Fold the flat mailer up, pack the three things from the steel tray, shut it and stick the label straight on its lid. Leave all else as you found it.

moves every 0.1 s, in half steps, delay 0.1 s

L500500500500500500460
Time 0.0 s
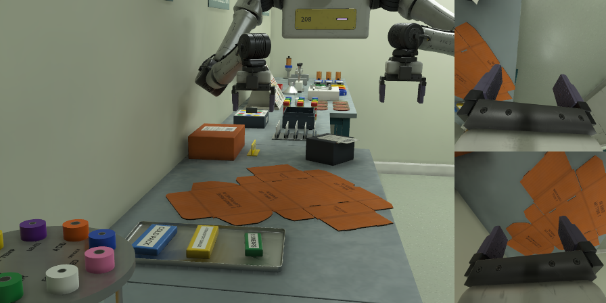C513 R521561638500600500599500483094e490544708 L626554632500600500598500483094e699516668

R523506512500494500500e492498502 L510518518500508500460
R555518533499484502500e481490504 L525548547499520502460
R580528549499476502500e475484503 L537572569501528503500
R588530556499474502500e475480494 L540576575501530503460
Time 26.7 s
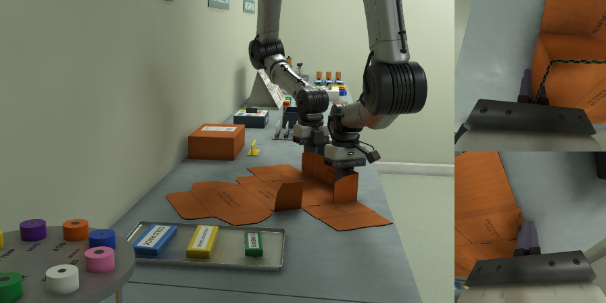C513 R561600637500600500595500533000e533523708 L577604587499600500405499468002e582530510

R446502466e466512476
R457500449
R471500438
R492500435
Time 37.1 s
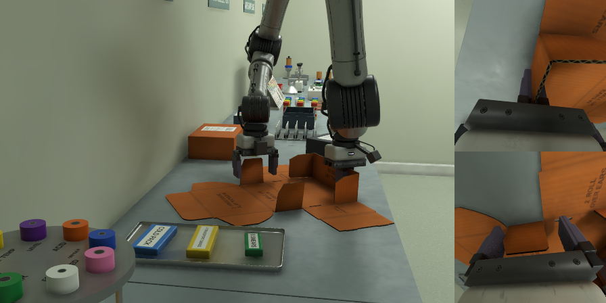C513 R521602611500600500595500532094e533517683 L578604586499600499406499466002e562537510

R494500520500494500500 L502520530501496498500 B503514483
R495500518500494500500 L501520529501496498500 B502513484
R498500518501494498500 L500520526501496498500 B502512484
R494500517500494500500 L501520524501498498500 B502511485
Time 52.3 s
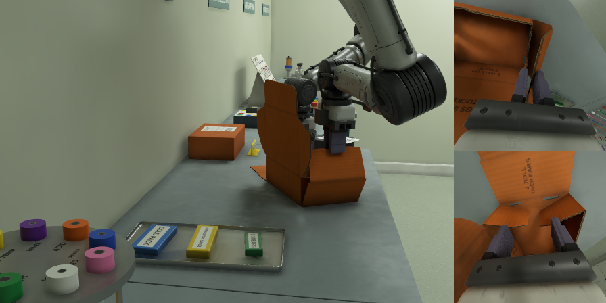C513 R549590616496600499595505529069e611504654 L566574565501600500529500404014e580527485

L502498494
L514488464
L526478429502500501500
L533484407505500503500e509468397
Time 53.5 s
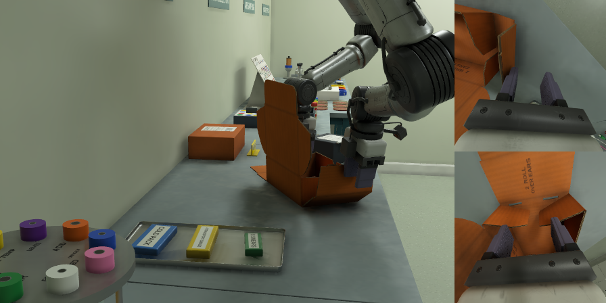C513 R549590616495600499595505529069e611504654 L574588542494597522528523407052e576518454

L482502557494500498500
L482488562486500496500
L481484559483500494500e501532577
L481490559480500494500e497532586
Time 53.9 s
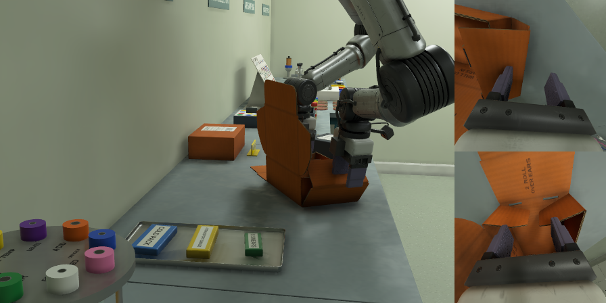C513 R549590616496600499595505529069e611504654 L570587556496599513529513405059e578525468

L481498559478500493500
L483508556481500493500
L486516548486500496500
L491528530
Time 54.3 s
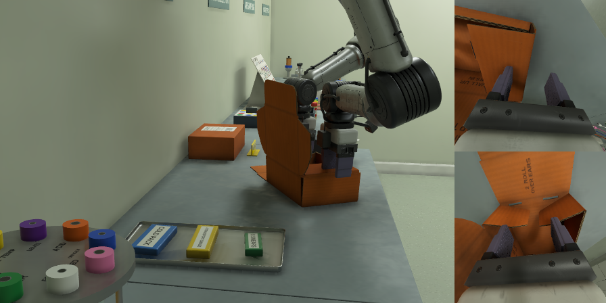C513 R549590616496600499595505529069e611504654 L567588566500600502529502404059e577529485

L496536514496500500473
L499540502498500499500
L499540497500500500460
L500538493500500500460e485506502
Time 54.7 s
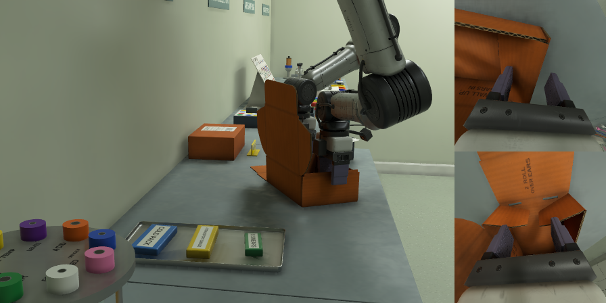C513 R549590616496600499596504529069e611504654 L566595568500600500529500404051e576530489

L499534494500500500460
L500530493500502500460
L503528492497502501466
L503524488497500501500
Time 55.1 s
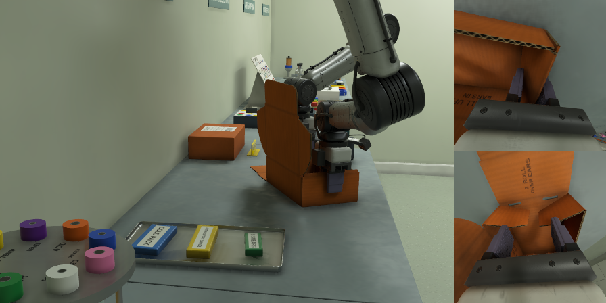C513 R549590616496600499596504529069e611504654 L566601569500600501529501404020e573531490

L502518489
L500514496
hold
hold
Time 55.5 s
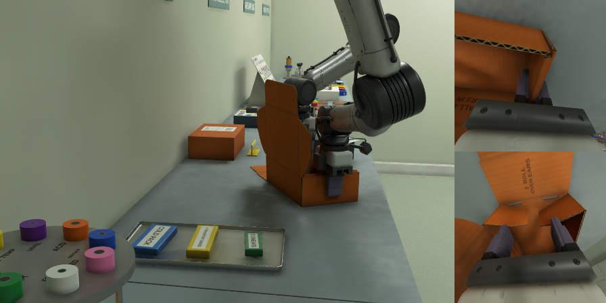C513 R549590616496600499596504529069e611504654 L567602568500600500529500404009e574531490

hold
hold
hold
L500510500500502500509
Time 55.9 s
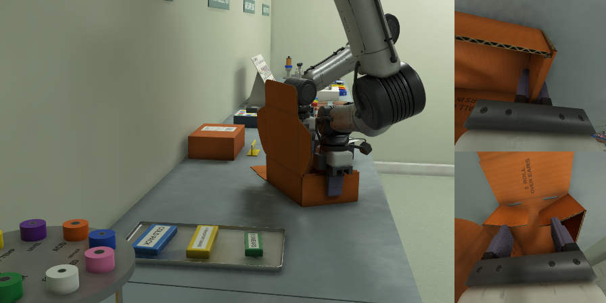C513 R549590616496600499596504529069e611504654 L567602568500600500529500404008e574531490

L500516500
L500522500
L500528500
L498522499500502500509
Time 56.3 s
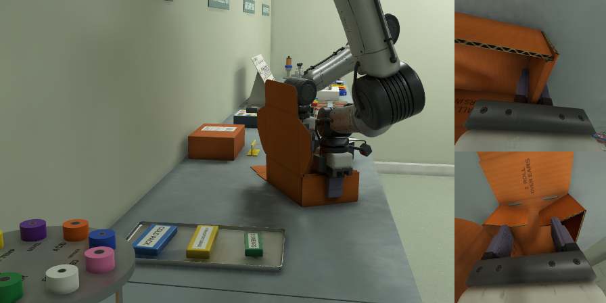C513 R549590616496600499596504529069e611504654 L567604568500600500530500404010e573531491

L498520499
L498524499
L498526499
L498528499
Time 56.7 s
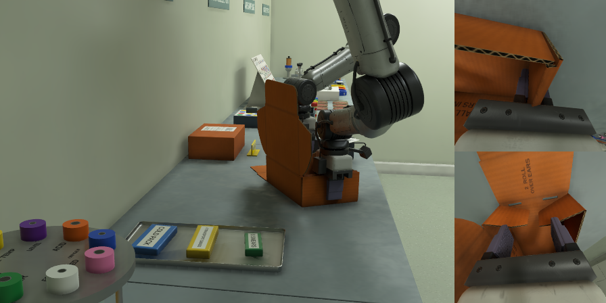C513 R549590616496600499596504529069e611504654 L567605568500600500529500404010e573531491

L498528499
L498530499
hold
L498532499
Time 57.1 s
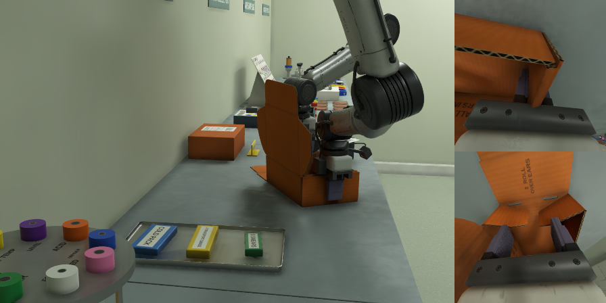C513 R549590616496600500596504529069e611504654 L567605568500600500529500404010e573531491

hold
L498532499500502500500
hold
hold
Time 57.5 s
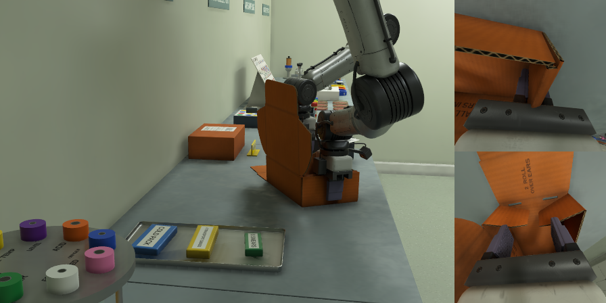C513 R549590616496600500596504529069e611504654 L567605568500600500529500404010e573531491

hold
hold
hold
hold
hold
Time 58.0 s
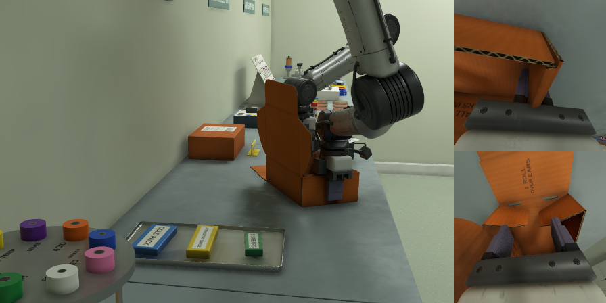C513 R549590616496600500596504529069e611504654 L567605568500600500529500404010e573531491

L498534499
hold
hold
L498532499
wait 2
L498534499500502500507
hold
L498536499
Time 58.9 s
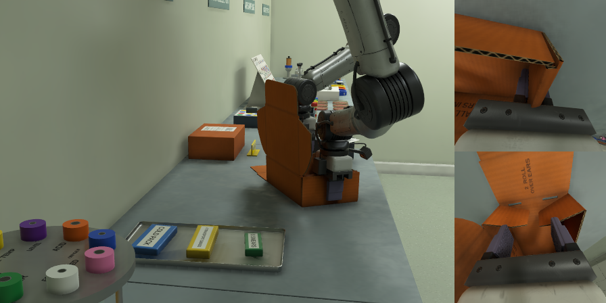C513 R549590616496600500595504529069e611504654 L567605568500600500529500404010e573531491

hold
hold
L498534499
hold
hold
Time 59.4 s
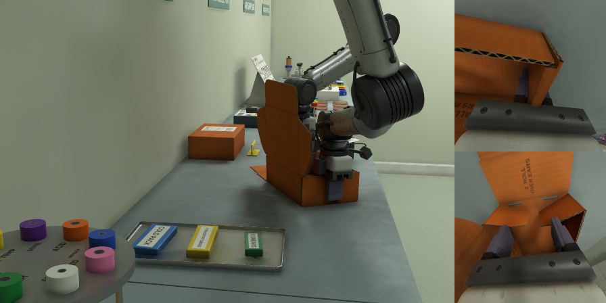C513 R549590616496600500595504529069e611504654 L567605568500600500529500404010e573531491

hold
hold
hold
R499500513499500497500 L498528499500502500490
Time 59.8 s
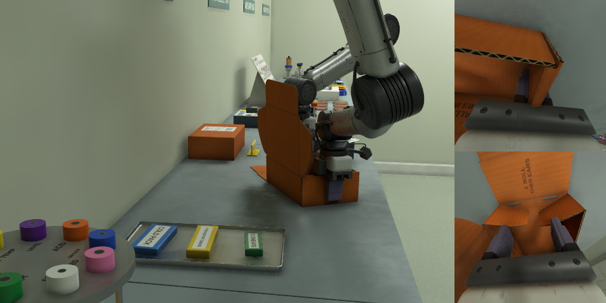C513 R549590616496600500596504529069e611504654 L567605568500600500529500404010e573531491

R497484527502502494460 L498524499
R494472546500512496460e502480523 L498520499
R493470560501524498460 L498518499
R490480572502532501500
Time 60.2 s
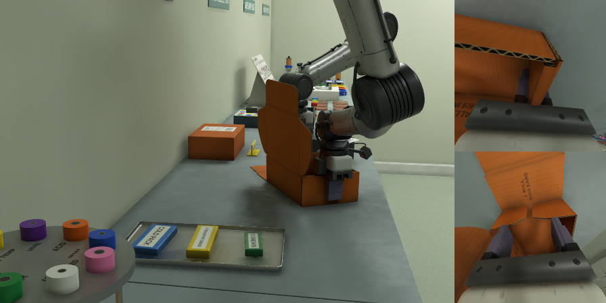C513 R548586624499600500598500521060e612501658 L567605568500600500529499404009e574531491

R485492583503534502460
R481504590503536502460e499486516
R476514594503538502460
R472522592503538502467
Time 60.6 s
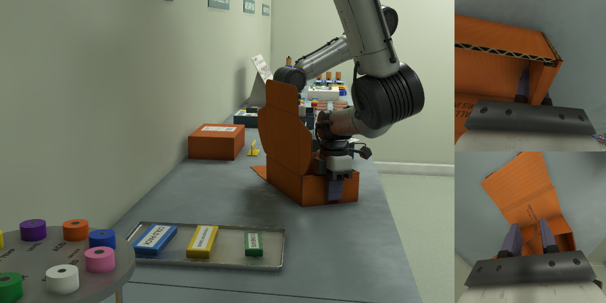C513 R544586644498600503600502492020e612497662 L567605568500600500529499404009e574531491

R470526592503536502500
R469530589503536502500
R471534583503536502500e477526495
R477542566503528502500
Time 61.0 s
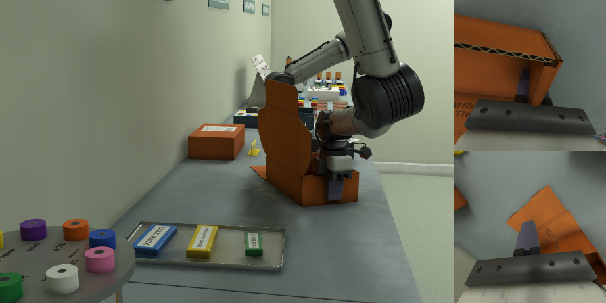C513 R538591660498600505595504469000e607500664 L567605568500600499529499404009e574531491

R484552547503520502500
R492562528503510499500
R497564512
R498544503
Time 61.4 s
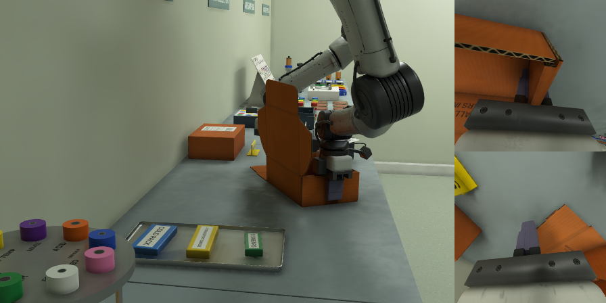C513 R536604666498600506592504461000e601507662 L567605568500600499529499404009e574531491

hold
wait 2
R501500503
hold
R500500504
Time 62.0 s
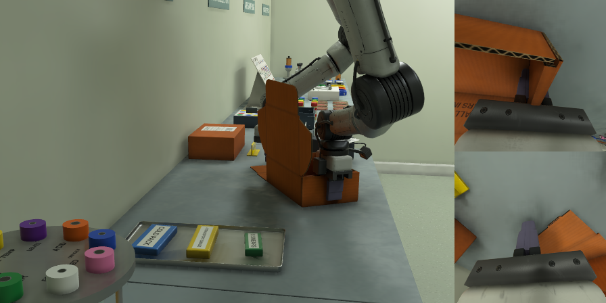C513 R536606666498600507592504461000e601508661 L567605568500600499529499404009e573531491

R500500504
hold
hold
R499506502
R497512501500498500500
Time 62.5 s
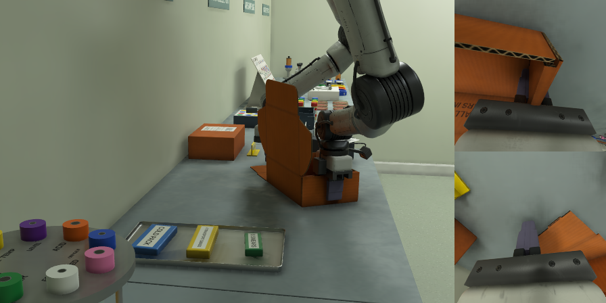C513 R536606667498600507592504461000e600509661 L567605568500600499529499404009e573531491

R497514501
R499510497
R505506489
R506502480
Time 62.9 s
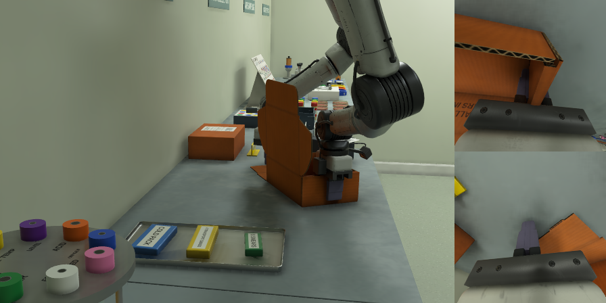C513 R536608666498600507592504462000e600510661 L567605568500600499529499404009e574531491

R507488481497500501500
R504474486494500498500e514488504
R505464484484500495500e510480518
R507464478475500491540
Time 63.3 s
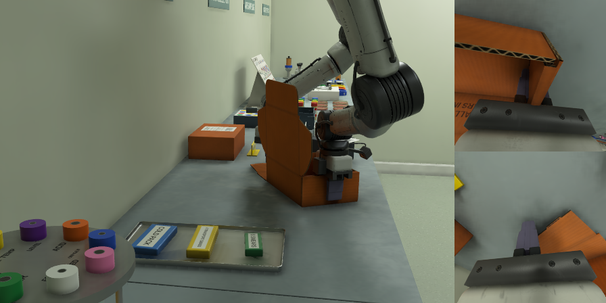C513 R536603664499600503592502462000e602507662 L567605568500600499529499404009e574531491

R509464475469500490540
R509466470468502491540
R512468463475516491540
R518472457486530489540
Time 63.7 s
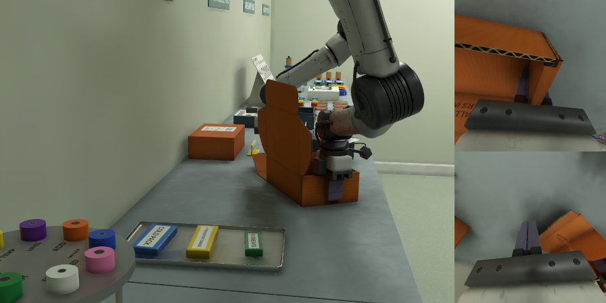C513 R537596661504599485592491461009e602502668 L567605568500600499529499404009e574531491

R519480455493538488532 L498516499502500501500
R513484461498540492500
R512490463501540491500
R512494463503540492500
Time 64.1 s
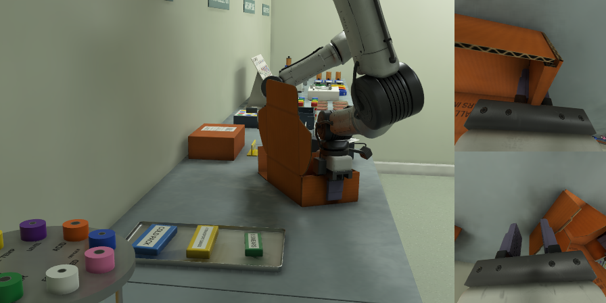C513 R540592652506598480577483438046e607503661 L567605568500600500528500404009e573531491

R510498462503540492500e523520441
R510500462503542492500e521522437
R509502460503542492500e519520436
R509500460503540492500e517516437
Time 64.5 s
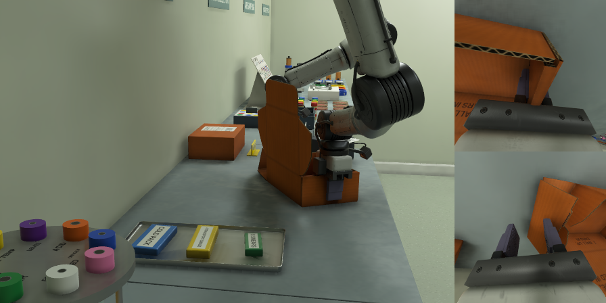C513 R543592645506598480555480419046e612507649 L567605568500600500529500404009e574531491

R511498453503540492500e519512434
R514496452504536493468e520508432
R505502482512524500500e513506449
R493510519520510506500e503506473
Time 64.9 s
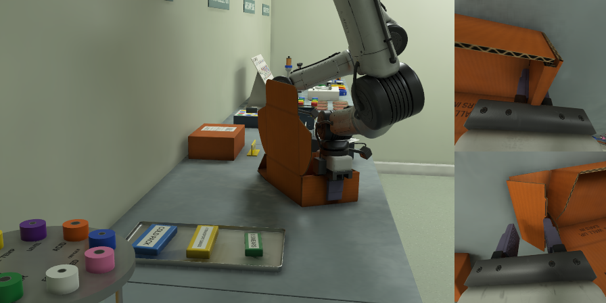C513 R545591635506598482531481407046e615509636 L567605568500600500529500404009e573531491

R487514542526502507500e497506486
R489514540526498507500
R494508525517498506500
hold
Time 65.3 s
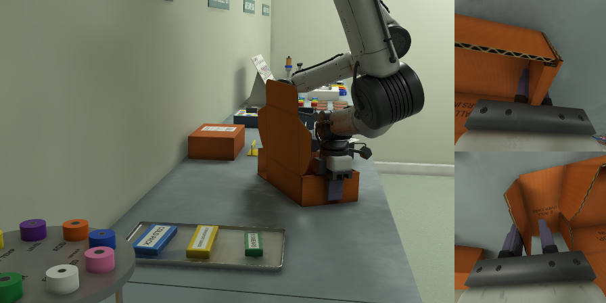C513 R543594643500600499530499405018e615510634 L567605568500600500529500404009e574531491

R499500502
R499500502500500500486
hold
hold
hold
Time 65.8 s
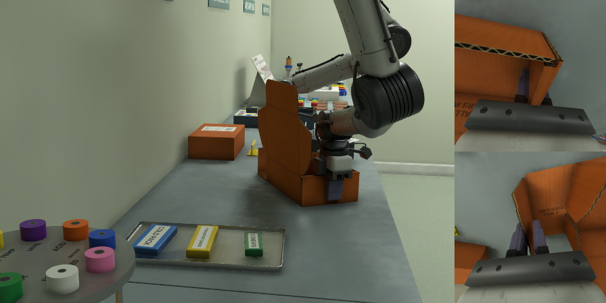C513 R543594643500600500530500405014e615510634 L567605568500600500529500404009e573531491

hold
hold
hold
hold
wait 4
